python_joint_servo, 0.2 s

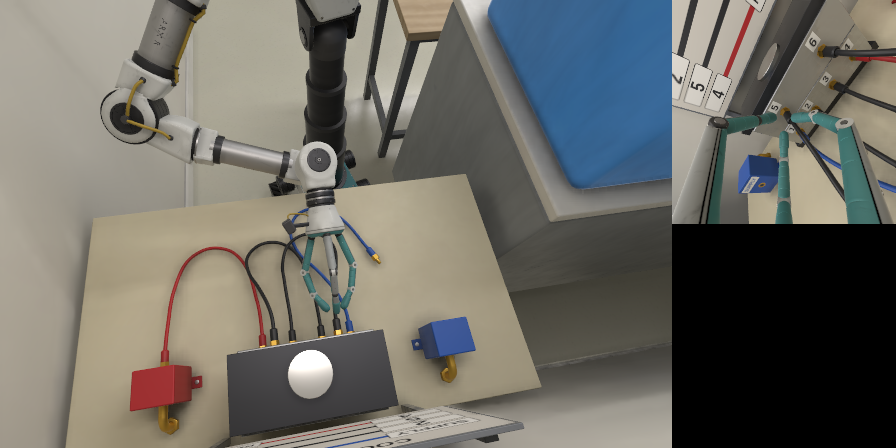R joints 26 50 -69 112 -30 -72 -82, 622 -268 1000, 90 -25 -37, -35 10 -93, 26, tips 0 -20 199, 16 10 199, -17 10 199. Torso joints 507. Base. Camera 731 -354 1716, -35 21 -91, 42 90 5
arm.servo_j([0.448, 0.874, -1.209, 1.948, -0.520, -1.252, -1.427])
arm.gripper.move(0.026)
arm.move_thumb(0.000, -0.020, 0.199)
arm.move_index(0.016, 0.010, 0.199)
arm.move_middle(-0.017, 0.010, 0.199)
torso.move(0.507)
base.move(0.000, 0.000, 0.000)

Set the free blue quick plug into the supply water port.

arm.servo_j([0.478, 0.929, -1.212, 2.156, -0.291, -1.314, -1.597])
arm.move_thumb(0.000, -0.019, 0.199)
arm.move_index(0.017, 0.010, 0.199)
